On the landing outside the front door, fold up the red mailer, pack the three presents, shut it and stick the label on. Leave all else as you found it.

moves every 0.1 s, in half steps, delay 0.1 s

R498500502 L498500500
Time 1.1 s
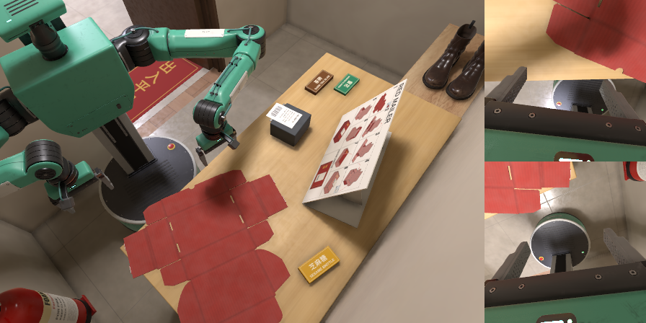C559 R376695340500600500419500441110e289651309 L463723390499600500419500441110e494679476

R498498502 L498498500
R498492500e500490500 L498490502e500490500
R498482500e500480500 L498480502e500480500
R498470502e500470500 L498470502e500468500
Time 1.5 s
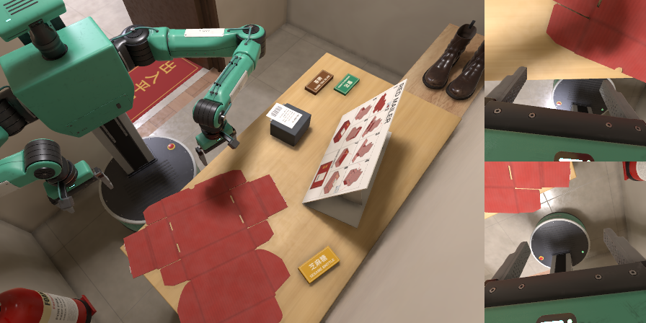C559 R376693340500600500419500441110e289651309 L463722390499600501419500441110e494678476

R498462502e502464500 L498462500e500464498
R500452500e502456500 L500454500e500456498
R498448500e502452500 L498448500e500452498
R498448502e500452500 L498446502e500452498
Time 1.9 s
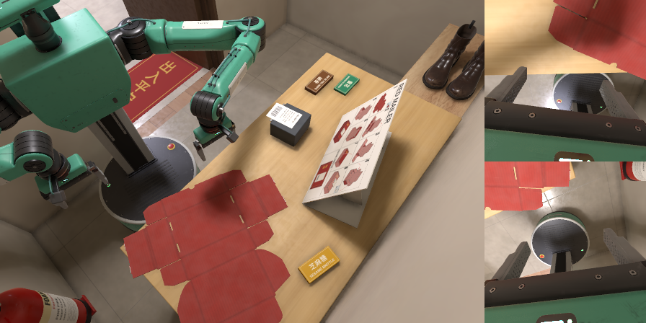C559 R376684340500600500419500441110e289643309 L463713390499600500419500441110e494670476

R498452502e500454500 L498452502e500454500
R498456500e500456500 L498458502e500456500
R498458500e500456500 L498458500e500456498
R498458502e500456500 L498456500e500456498
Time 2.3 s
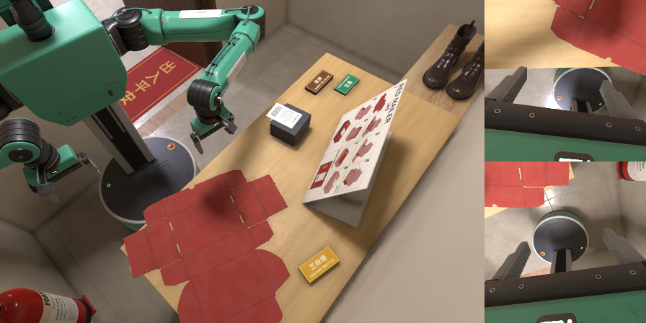C559 R376674340500600500419500441110e289633310 L463703390499600500419500441110e494660476

R498458502e502458500 L498458500e500458498
R498458502e500458500 L498458502e500458500
R498462500e500460500 L498462502e500460500
R498462500e500460500 L498460502e500460500
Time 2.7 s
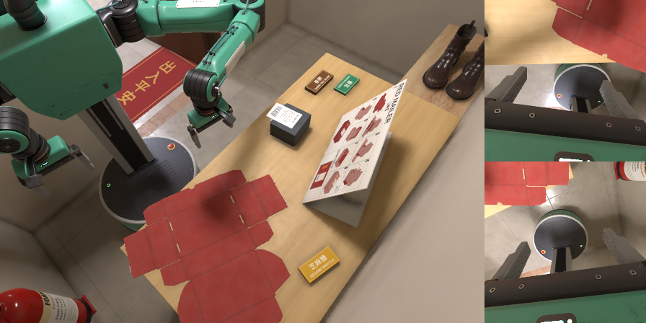C559 R376665340500600500419500441110e289624310 L463694390499600500419500441110e494651476

R498462502e500460500 L498462500e500460498
R498462502e502462500 L498462500e500460498
R498462502e502462500 L498464502e500462500
R498460500e500460500 L498460502e500462500
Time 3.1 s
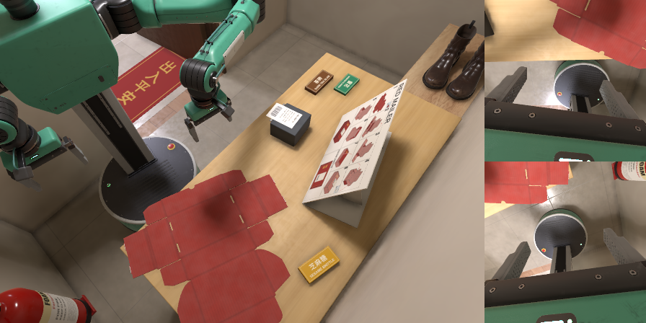C559 R376656340500600500419500441110e289614310 L463685390499600500419500441110e494641476

R498462502e500462500 L498462502e500462500
R498462502e500464500 L498462500e500462498
R498466502e502466500 L500466500e500464498
R498466500e500464498 L500466500e500464498
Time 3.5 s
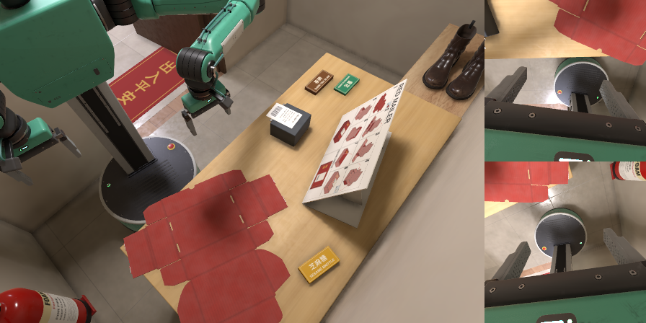C559 R376649340500600500419500441110e289608310 L463678390499600500419500441110e494635476

R498462500e500460500 L498460502e500460500
R498462502e500462500 L496462503e500462500
R498464502e502464500 L498464502e500464500
R498468502e500464498 L498468500e500464500
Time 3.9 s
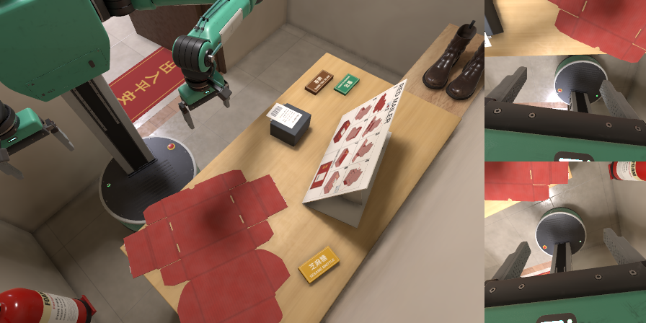C559 R376640340500600500419500441110e289598310 L463669390499600500419500441110e494625476

R498472500e500464498 L498472500e500462500
R496482501e500476498 L498482502e500474500
Re500488500 L498492502
R498500502
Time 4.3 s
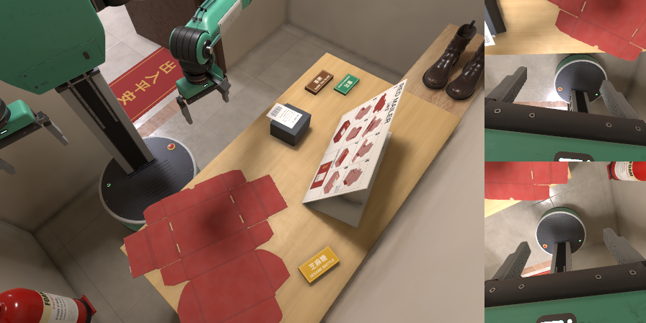C559 R376636340500600500419500441110e289593309 L463665390499600501419500441110e494620476

hold
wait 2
R498500502
R501500506502500500500
R504500511506502499500
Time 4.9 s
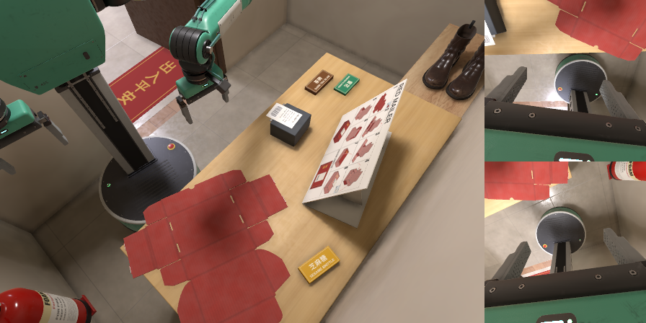C559 R376636340500600500419500441110e289592309 L463665390499600500419500441110e494620476

R510498520511506496500
R514496530515508495500e508500500
R518494539521510494500e511496502
R524492546527512492500e511496502
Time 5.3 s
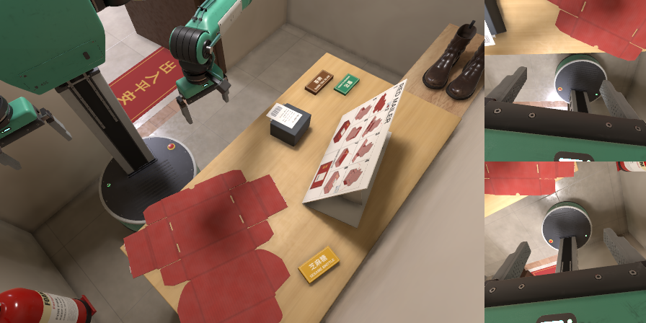C559 R379635345503600509417507444110e290593309 L463665390499600500419500441110e494620476

R529486553531514493500e512500500
R535480560537518492500e515498501
R540472565542522493500e516500501
R545462570548526494500e518502500
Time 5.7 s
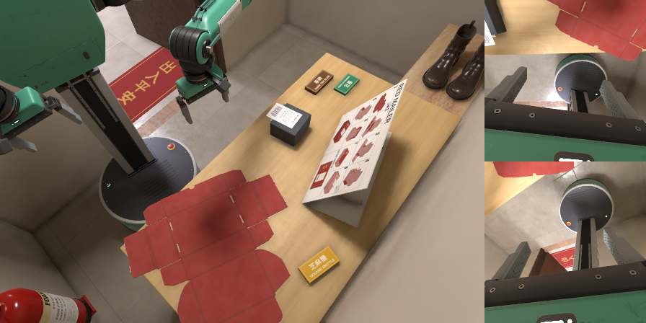C559 R386632356510594532412523458110e293592309 L463665390499600500419500441110e494620476

R550450573552530495500e518502500
R556438572557532498500e520502500
R561426569564536501500e525502501
R568414561568540504500e523500501
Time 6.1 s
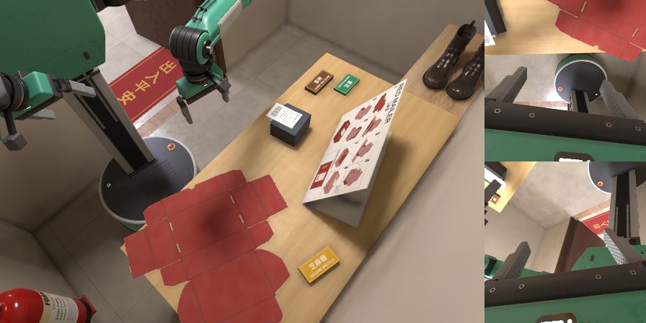C559 R397620370522576561407535489110e298592310 L463665390499600500419500441110e494620476

R574402552571542508500e523502501
R580392539576544511500e525504501
R584384521581546516500e525504501
R590380502586548521500e527502503
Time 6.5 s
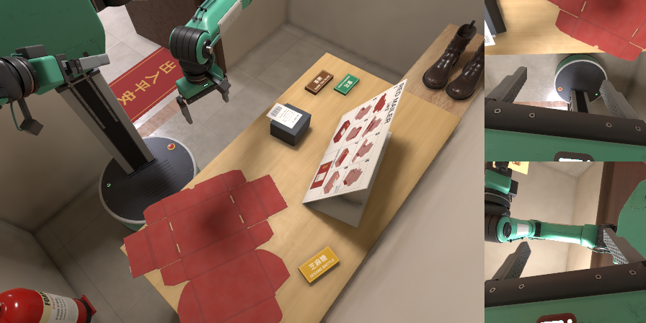C559 R413600380540540582409522534110e303591310 L463665390499600500419500441110e494620476

R594382482589548526500e527504503
R596388460592548532500e527506503
R598400439595546535500e531506504
R597416418598546539500e531508504
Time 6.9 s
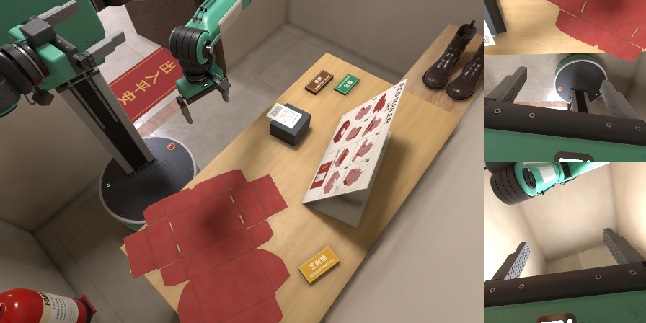C559 R431578376561503579423479560110e308591311 L463665390499600500419500441110e494620476

R597438404601544542500e534506505
R592460393602542546500e532506506
R585488388604540550500e536506507
R577514388605540552500
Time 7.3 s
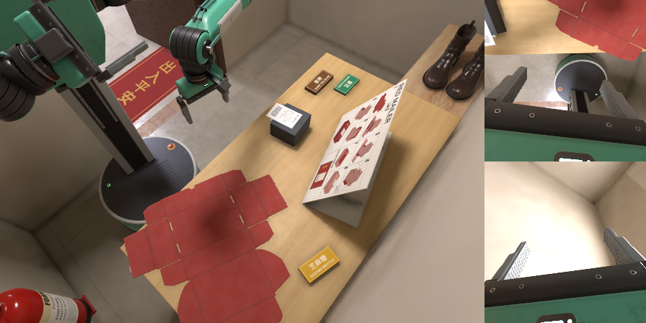C559 R451565357585479549456420542110e314591312 L463665390499600500419500441110e494620476

R566542396603538554500
R555564409603534554500e534510507
R544582426601532555500e536516507
R532598448600530559500
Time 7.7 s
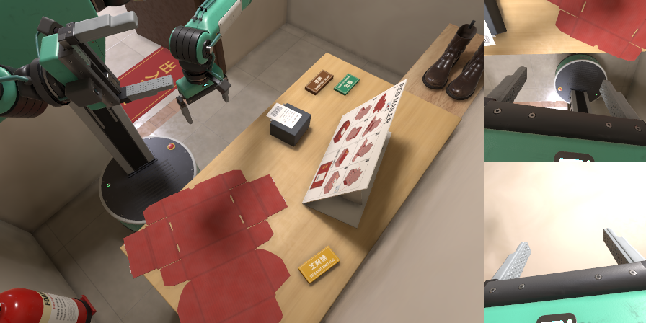C559 R466571335599492512495403478110e320591314 L463665390499600500419500441110e494620476

R518604470598528559500
R507602494595530562500e538496517
R500582510584534562500e546480525
R498550519567538558500e552466534
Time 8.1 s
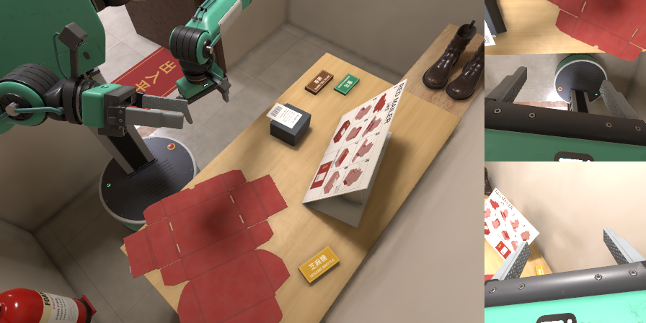C559 R471594328593537500519453414110e330591317 L463665390499600501419500441110e494620476

R494532511552544553500e555462540
R487532495543550550500e553468540
R476542481539554549500e549476537
R465546477536554548500e544484534
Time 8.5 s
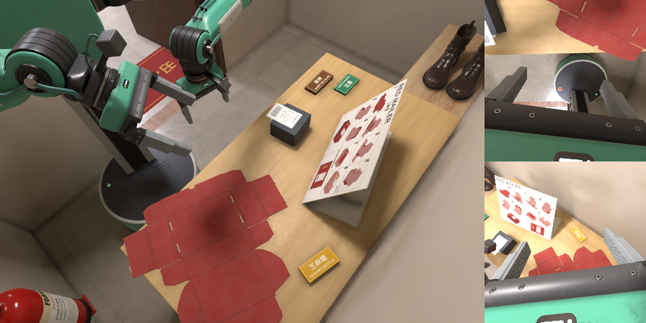C559 R471601329575566495502490401110e338586323 L463665390499600500419500441110e494620476

R458540482532552546500
R455532491529548543500
R454524497525546540500
R453516500520544537500
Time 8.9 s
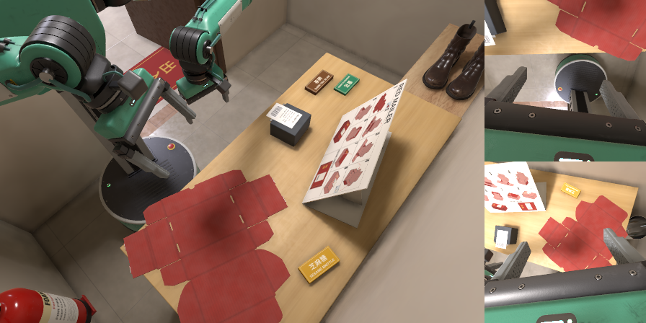C559 R463610326546588491465509407110e347583330 L463665390499600500419500441110e494620476

R456508503517540533500
R458504507514536530500
R461502508512532528500
R466500511511528524500
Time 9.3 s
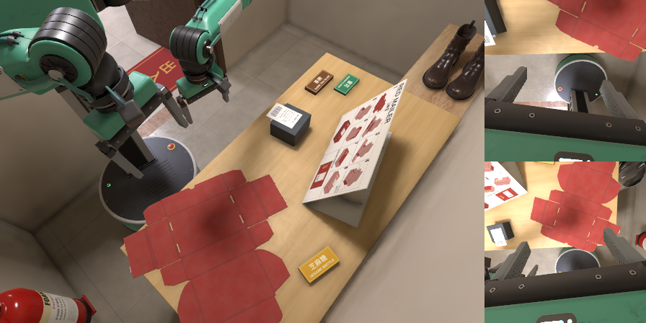C559 R453612326518598495434508425110e353580336 L463665390499600500419500441110e494620476

R469496510508524521500
R473496510506520517500
R477496507505516513500
R483496506504512509500
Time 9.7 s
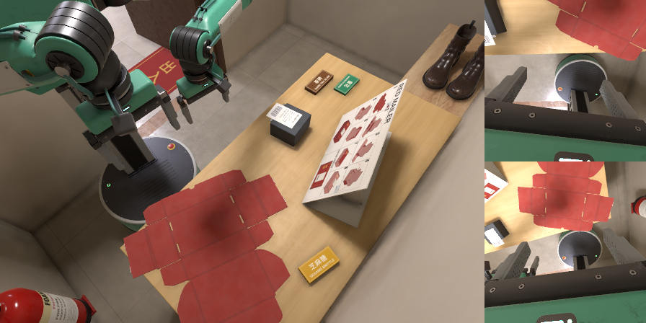C559 R448611328504600499422502437110e356580339 L463665390499600500419500441110e494620476

R489498504501506506500
R495500503500502502500
R496500501
hold
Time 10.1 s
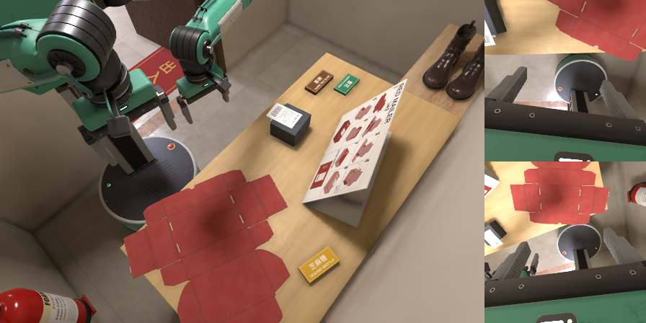C559 R447611329500600500420500441110e357580340 L463665390499600500419500441110e494620476

hold
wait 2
R494500501
R492502502
hold
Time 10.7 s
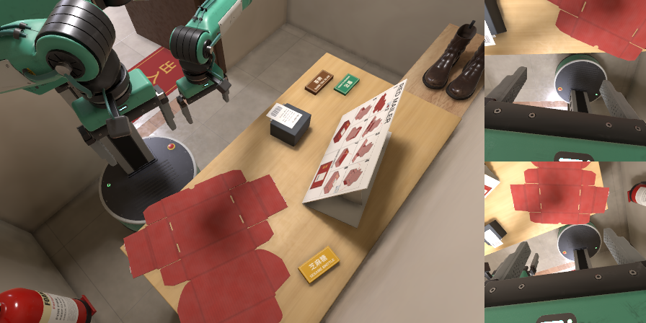C559 R446611329500600500420500441110e357580339 L464665390499600500419500441110e494620476

hold
R496500503
hold
B501501501
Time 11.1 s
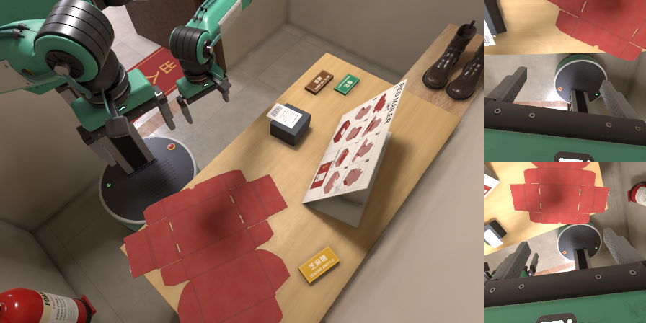C559 R446611329500600500420500441110e356580339 L464665390499600500419500441110e494620476

B506506504
B515516509
B526528516
B534537521
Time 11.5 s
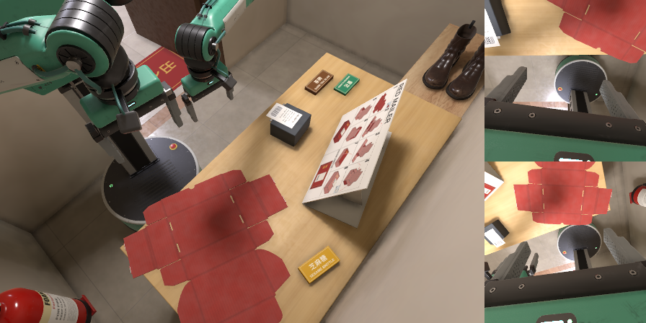C559 R452610330501600500421501439110e361580339 L469664391500600500420500439110e497620478

B539542525
B541545526
B540544526
B537540523
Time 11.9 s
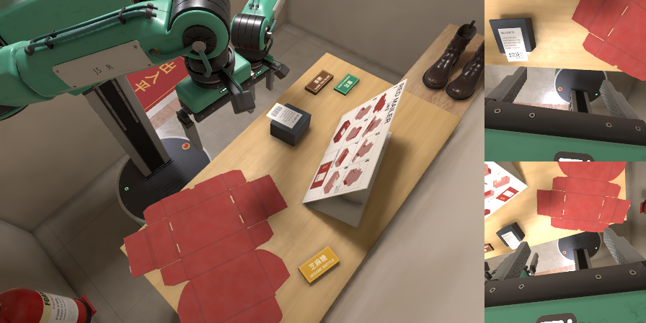C559 R491611338500600500426500433110e400580339 L503665400499600500426500433110e524620489

B530532520
B522523514
B511512507
hold
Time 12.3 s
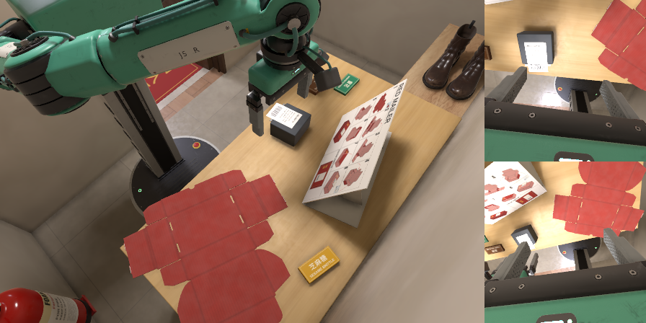C559 R511611343500600500429500430110e419579340 L519665406499600500429499430110e536620496

hold
hold
hold
R477538486500504500496 L497522478500504500496
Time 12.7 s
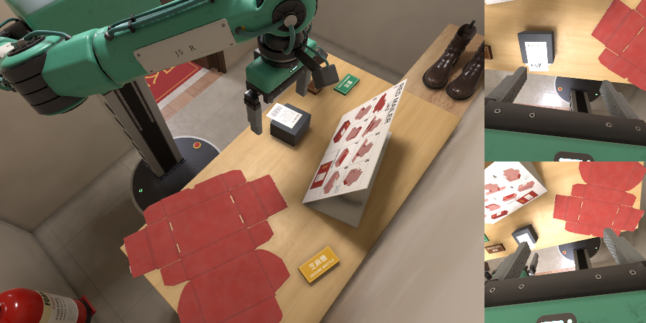C559 R509611343500600500429500430110e419580340 L518665406499600500428500430110e536620496

R445570471500506500492 L488538453500506500492
R424588457502508498500 L479546437500508500500
R426588458502508498496e428536419 L481546439498508500496
R431588465502508500500e430534431 L486546444498508500500
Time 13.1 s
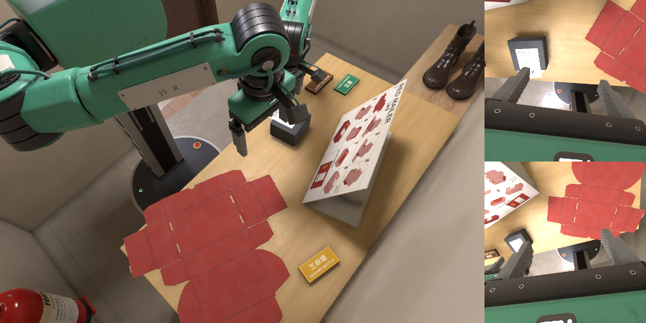C559 R499625337501600500426501433098e409585327 L516672396499600500425499433098e536623488

R435586471502508500496e432538439 L487546448498506502496
R432588467502508500500e435542444 L486546444498508500500
R431588463502508500496e435542450 L484548442498508500496
R431586463502506500500 L484544442498508500500
